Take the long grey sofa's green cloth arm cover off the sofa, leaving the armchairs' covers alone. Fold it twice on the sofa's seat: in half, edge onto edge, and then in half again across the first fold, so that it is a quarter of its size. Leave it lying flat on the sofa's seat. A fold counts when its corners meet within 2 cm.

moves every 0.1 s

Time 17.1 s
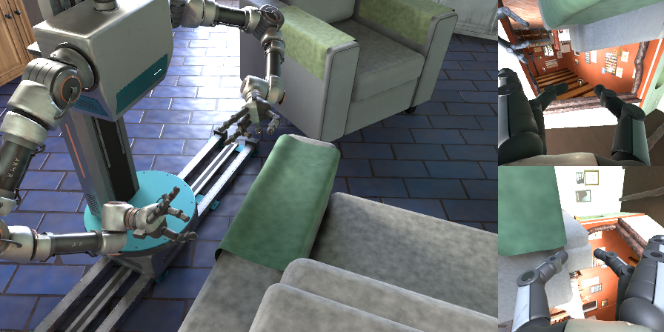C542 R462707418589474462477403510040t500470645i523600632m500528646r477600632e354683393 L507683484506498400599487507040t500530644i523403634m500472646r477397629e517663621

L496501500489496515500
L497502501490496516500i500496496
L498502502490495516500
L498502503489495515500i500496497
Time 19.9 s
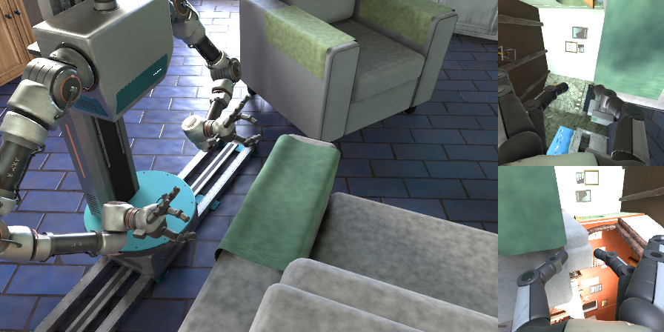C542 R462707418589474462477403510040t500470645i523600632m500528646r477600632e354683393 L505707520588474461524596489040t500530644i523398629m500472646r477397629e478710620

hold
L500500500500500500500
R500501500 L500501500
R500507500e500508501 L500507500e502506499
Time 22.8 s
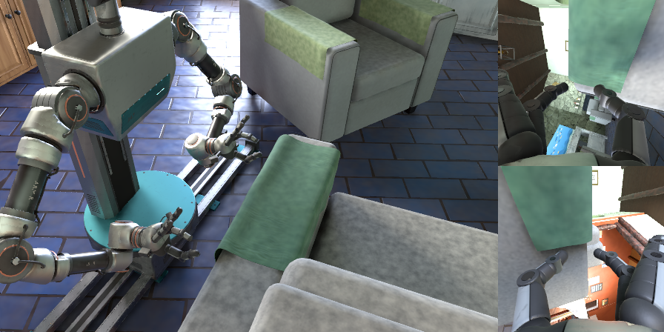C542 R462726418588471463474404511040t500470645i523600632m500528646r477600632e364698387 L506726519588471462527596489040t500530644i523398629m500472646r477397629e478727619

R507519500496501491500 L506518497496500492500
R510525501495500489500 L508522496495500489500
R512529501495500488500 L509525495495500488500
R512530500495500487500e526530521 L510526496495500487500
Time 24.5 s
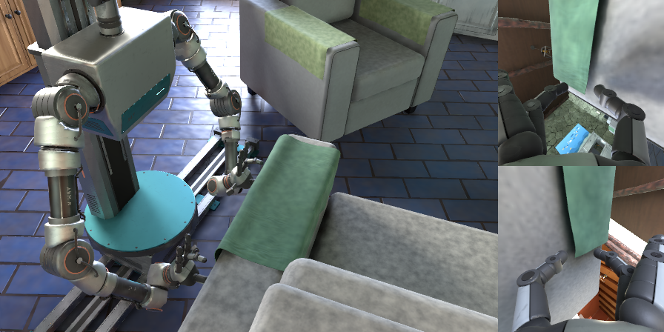C542 R473750418570436469441423525040t500470645i523600632m500528646r477600632e386724407 L514746515570436469559577475040t500530644i523398629m500472646r477397629e478733599

R511501492500499500500 L507499496500498500500
R511500491 L508497497
R510497492500499500500 L507495497500499500500
R507491495 L504490498
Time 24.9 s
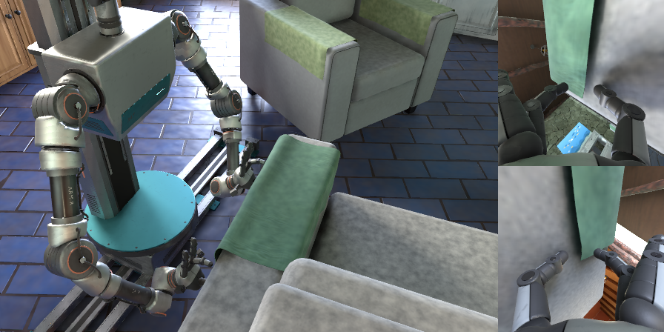C542 R477750415570436470440423524040t500471645i523600632m500528646r477600632e388723407 L517745514571436471560577476040t500529644i523398629m500472646r477397629e479733598

R504486497500499500500t500501500i500503497m500499500r500503497 L502485499t500499500m500501500
R502482498t500502500i500502498m500494499r500502498 L502482500t500498500m500505499r500501501
R502481499t500506499i500499500m500486497r500499500 L501482500t500492498i500504504m500514496r500505505e509494506
R501484499t500516495i500498502m500472490r500498502 L501485499t500483495i500506505m500528490r500506505
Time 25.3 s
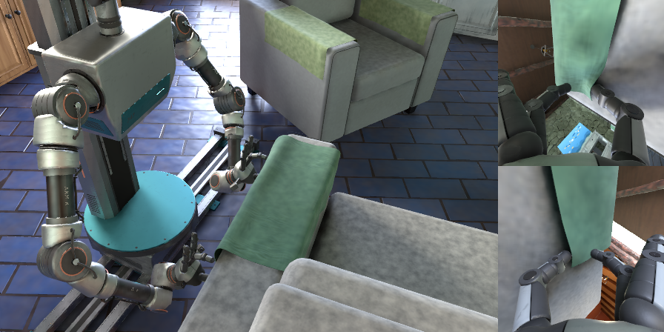C542 R478742415571436471440423523026t500476643i523598634m500519645r477598634e387720403 L517737514571436471559577476027t500525643i523399631m500480644r477399631e481731601

R500488499t500520493i500496503m500470487r500496503 L501488500t500479493i500506505m500531487r500506505
R500492500t500526489i500495503m500467481r500495503 L500492500t500475490i500506505m500532483r500506505
R500495500t500523490i500495504m500475485r500495504 L499496500t500505504i500495496m500487508r500495496
R500498500t500499502i500508493m500501503r500508493 L500498500t500500502i500496496m500499504r500496497
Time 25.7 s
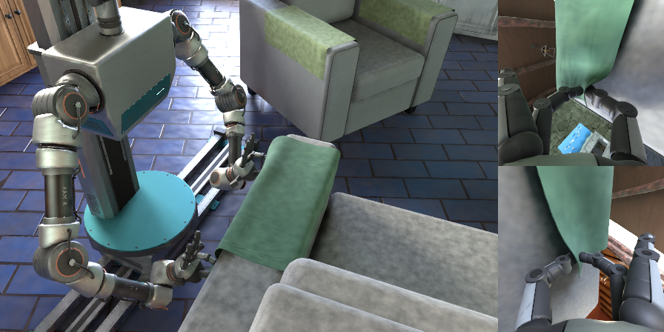C542 R478739414571436471440423524000t500488640i523590639m500503639r477590639e386718401 L517735514571436471560577476000t500514641i523403634m500496639r477403634e483730602

Rt500510497i500509493m500485495r500509493 L500499500t500488496i500498498m500515494r500498498
Rt500521489i500505496m500470481r500505496 Lt500475487i500504503m500535476r500504503
Rt500524487i500499501m500469479r500499501 Lt500475487i500506505m500532477r500507505
Rt500524487i500496503m500470479r500496503 Li500506505m500532477r500506505
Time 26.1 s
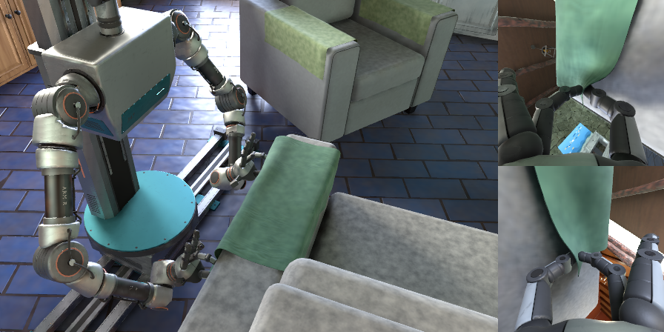C542 R478739414571436471440424524000t500488642i523593638m500502641r477593638e386718401 L517734514571436471560577476000t500511642i523404635m500496642r477405635e483730602

Rt500524487i500497502m500470479r500497502 Li500507505r500507505
Ri500497502m500469478r500497502 Lt500477487i500507504m500533477r500507504
Li500507504r500506504
Rt500524486i500497502r500497502 Li500507504r500506504
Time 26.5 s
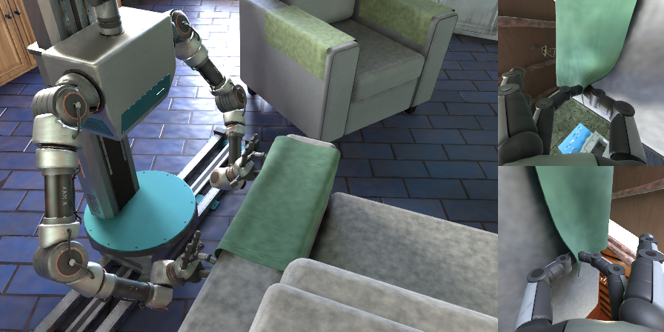C542 R478739414571436471440424524000t500488642i523589640m500502641r477589640e386718401 L517734514571436471560577476000t500511642i523413640m500496642r477412640e483730602

R500499500 Li500507504r500507504
Li500507504r500505502
Lr500502501
Li500504502r500503501
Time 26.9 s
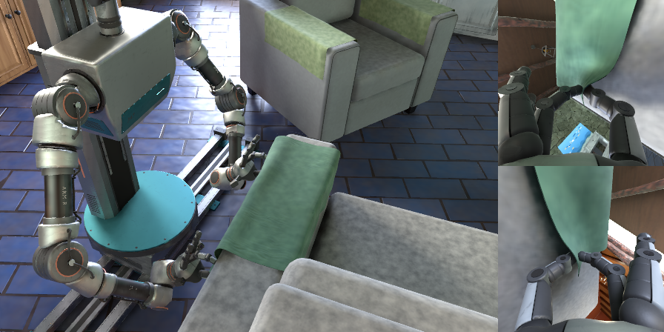C542 R478739414571436471440424524000t500488642i523587641m500502641r477587641e386718401 L517734514571436471560577476000t500511642i523419644m500496642r477417643e483730602

Lr500504502
Lr500503501
Lr500503501
L500499500i500501500
R499496500500500501500 L499495500500500501500
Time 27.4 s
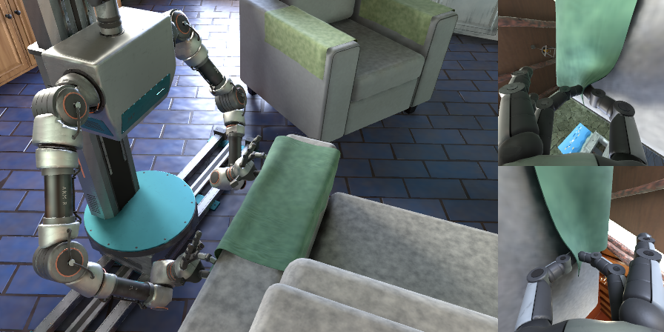C542 R478739414571436471440424524000t500488642i523587641m500502641r477587641e386718401 L517734514571436471560577476000t500511642i523422645m500496642r477422645e483730602

R498490501501500503500 L498490501501500503500
R498483502502500505500 L498483502502500504500
R498475502502500506500 L498475502502500506500
R499466502502500506500e488477481 L500467503502500507500
